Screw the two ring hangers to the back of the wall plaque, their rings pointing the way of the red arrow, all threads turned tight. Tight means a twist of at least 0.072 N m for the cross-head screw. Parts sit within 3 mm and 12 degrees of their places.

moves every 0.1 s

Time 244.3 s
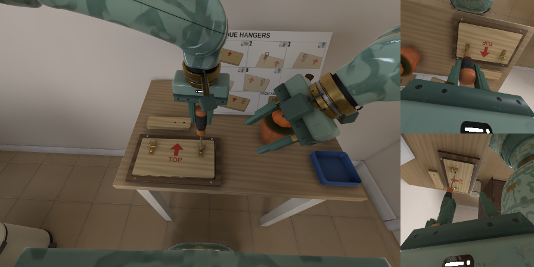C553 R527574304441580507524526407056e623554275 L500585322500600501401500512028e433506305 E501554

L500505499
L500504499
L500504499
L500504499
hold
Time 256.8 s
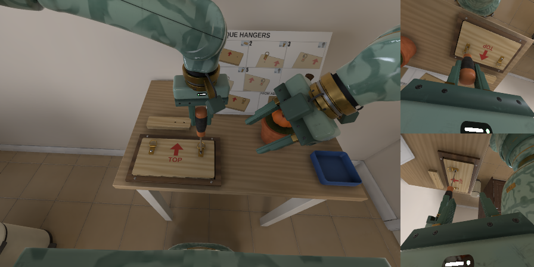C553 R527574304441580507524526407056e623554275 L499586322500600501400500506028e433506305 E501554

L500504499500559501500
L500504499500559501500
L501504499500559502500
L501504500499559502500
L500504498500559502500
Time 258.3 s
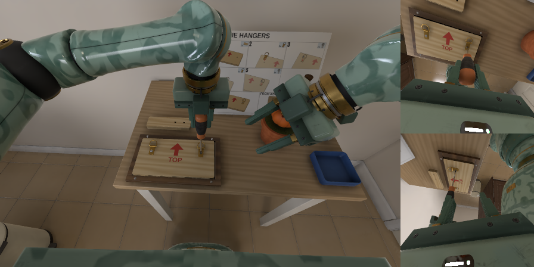C553 R527574304441580507524526407056e622554275 L499587321500600500599500487028e428542312 E501554

L497504500500559501500
L497504500500558501500e504526498
L498504501499550501500e505524498
L498504501499539501500
L499500499500523501500
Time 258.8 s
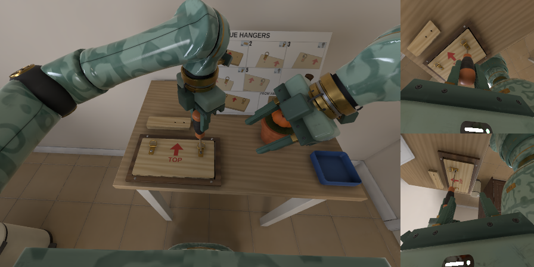C553 R527574304441580507524526407056e622554275 L499586321500600501554500416028e429551312 E501554

L498496499500507500500
L499495500499488500500
L500497500499471500500
L501499500500456500500
L502499499501447500500e496481501
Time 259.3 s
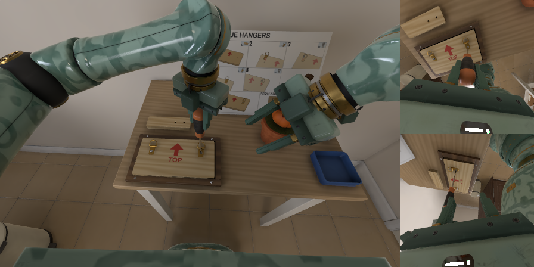C553 R527574304441580507524526407056e623554275 L499586321500600500586500449028e428546312 E501554

L501499499501444499500
L501499500500443499500
L501499500500442499500
L501498500500443499500
L501498500500444499500
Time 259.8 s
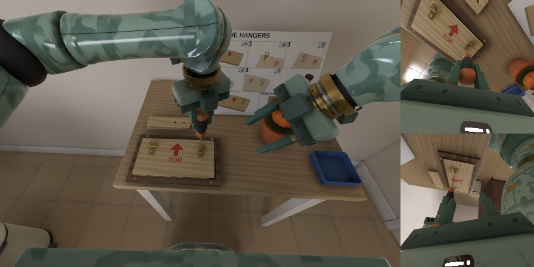C553 R527574304441580507524526407056e623554275 L499586321500600500586500551028e427534312 E501554

L501499501500442499500e503481499
L502499501500442500500
L502499501500442500500
L500498501500443499500
L500499500501443499500
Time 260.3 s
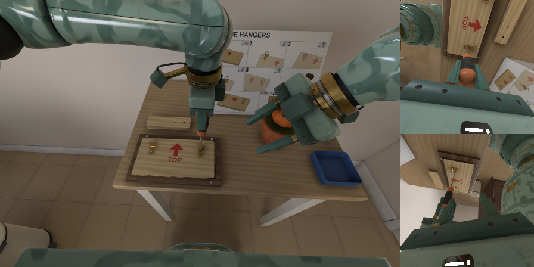C553 R527574304441580507524526407056e622554275 L500585321500600500496500600028e429522311 E501554

L499499501500443499500
L499499501500443499500
L498499501500443499500
L498499500500442499500
L499498500500443499500
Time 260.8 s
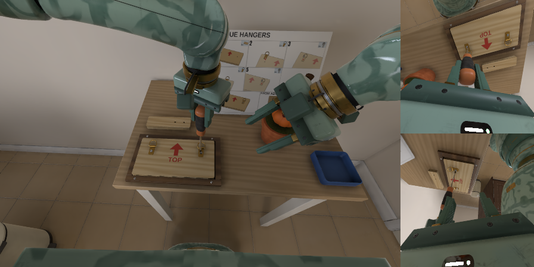C553 R527574304441580507524526407056e623554275 L499585322500600500410500544028e431510307 E501554

L499498500500443499500
L498499500500443499500
L498499499500444499500
L500499499500452500500
L499499499500462500500e504492496
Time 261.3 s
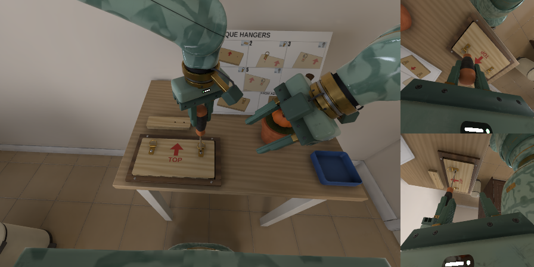C553 R527574304441580507524526407056e623554275 L499585322499600500413499450028e437499302 E501554

L500504498501479500500
L500508498
L500506499500499500500
hold
hold
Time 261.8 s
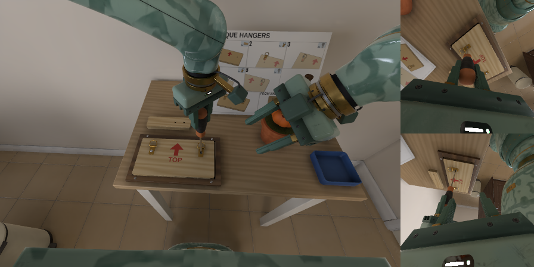C553 R527574304441580507524526407056e623554275 L499587322499600501420500440028e437499302 E501554

hold
L499503499500516500500
L499503500500532500500
L500504501499545501500
L500504501499554501500
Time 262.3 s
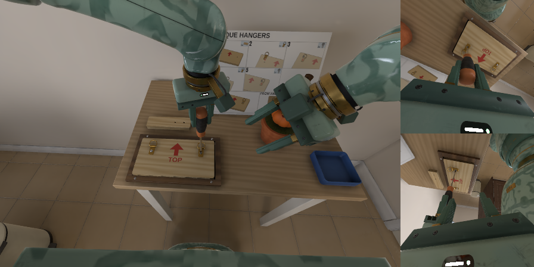C553 R527574304441580507524526407056e623554275 L499587322500600500401500485028e434504305 E501554

L500504499500558501500
L500504499500559501500
L500504501499558501500
L501504500499558502500
L499504499500559501500
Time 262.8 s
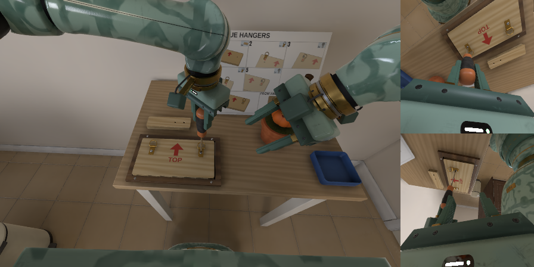C553 R527574304441580507524526407056e623554275 L500587322500600500440500580028e430516309 E501554

L499504499500559501500
L498504499500558501500
L500504499500559502500
L500504499500559502500
L498504497501559501500
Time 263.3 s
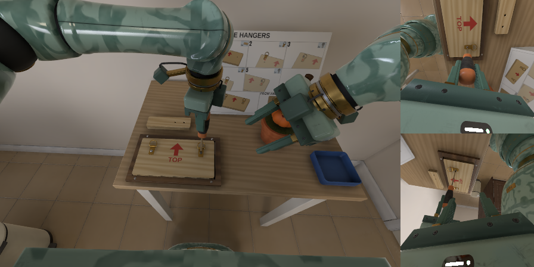C553 R527574304441580507524526407056e622554275 L500587321499600500541500591028e429527312 E501554

L496504499500559500500e497530503
L497504499500559501500
L497504499500559501500
L498504499500558501500
L497504499500559501500
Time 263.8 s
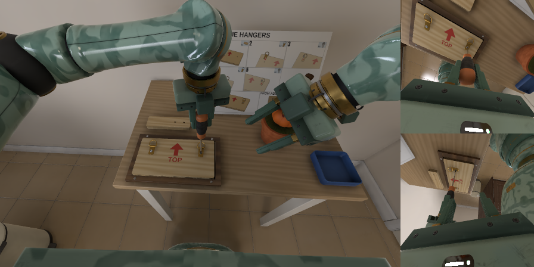C553 R527574304441580507524526407056e623554275 L500586320500600501600500508028e428539312 E501554

L497504501499558501500
L497504501499559501500e504528498
L497505500500557501500e505528497
L498505499500550501500e504523497
L498504501499539501500e504517498
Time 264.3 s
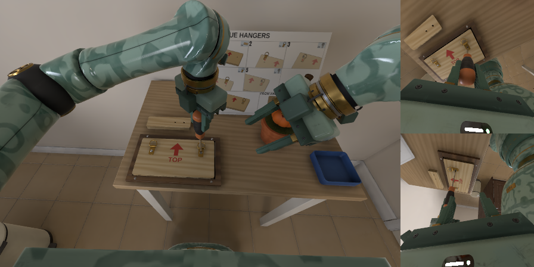C553 R527574304441580507524526407056e623554275 L499587321500600501562501422028e429551312 E501554

L499500500499523501500
L500496500499506501500
L499496498500488500500
L500497499500471500500
L500498500500457499500
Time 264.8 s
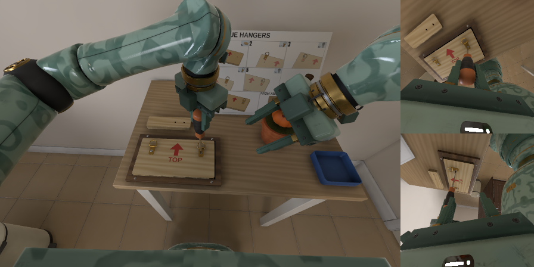C553 R527574304441580507524526407056e623554275 L499586321500600500574500433028e429549312 E501554

L501498500500448499500e496481501
L501499498501443499500
L502499498501442500500
L501499500500442499500
L502499502500442499500
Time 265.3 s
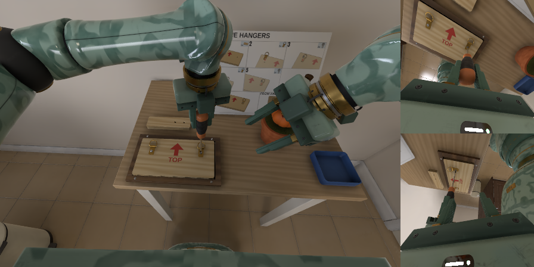C553 R527574304441580507524526407056e622554275 L499586320500600500595500532028e428537312 E501554

L501499502500442499500e500480499
L501499500500444499500
L500499500500443499500
L500498501500442499500
L500498501500442499500
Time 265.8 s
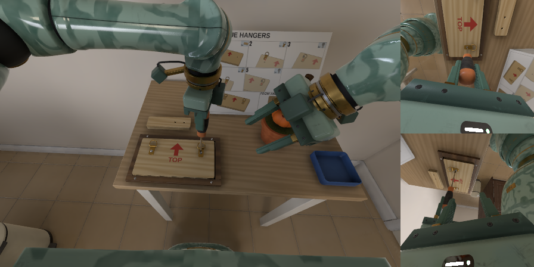C553 R527574304441580507524526407056e623554275 L500586321500600500517500598028e428525311 E501554

L500499501500443499500
L499499501500443499500
L499499501500443499500
L499499501500443499500
L499499500500442499500
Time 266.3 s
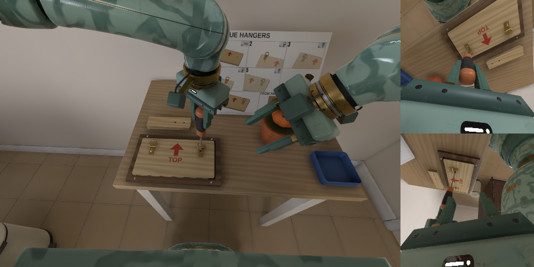C553 R527574304441580507524526407056e623554275 L500586322500600500422500563028e430513308 E501554

L498498500500443499500
L498498500500443499500
L499499499500443499500
L499499499500443499500
L499499499500451499500
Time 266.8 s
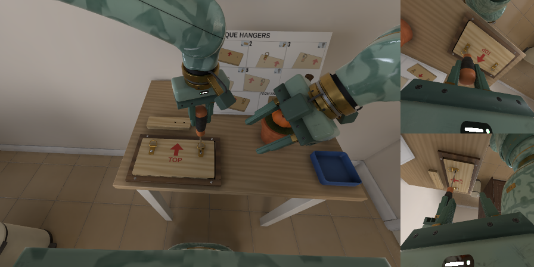C553 R527574304441580507524526407056e622554275 L499586322500600500407500463028e435501303 E501554

L500499499500462500500
L499504499500479500500
L499507499
L500506499500499500500
hold
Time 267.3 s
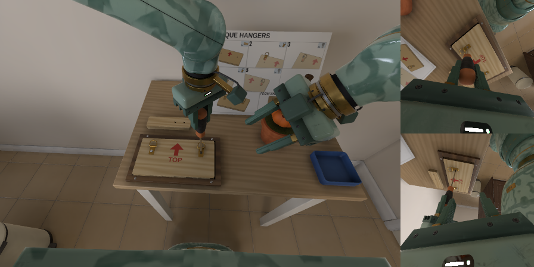C553 R527574304441580507524526407056e623554275 L499587322500600501420500440028e438498302 E501554

hold
L499503500500516500500
L499503500500532500500
L500503500500544501500
L500503500500553501500
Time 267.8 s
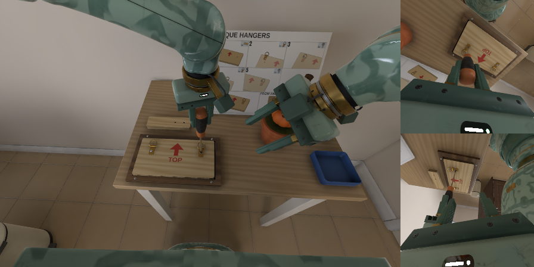C553 R527574304441580507524526407056e623554275 L499587322500600501401500484028e435502304 E501554

L500503501499558501500
L501503500499560502500
L501504499500559502500
L500504499500558501500
L499504499500559501500
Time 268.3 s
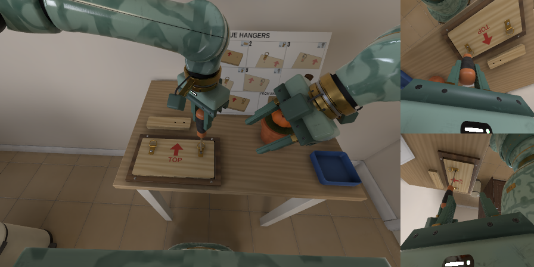C553 R527574304441580507524526407056e622554275 L500587322500600500439500580028e430515309 E501554

L498504499500559501500
L500504499500558502500
L499504499500558502500
L498504499500559501500
L498504499500560501500
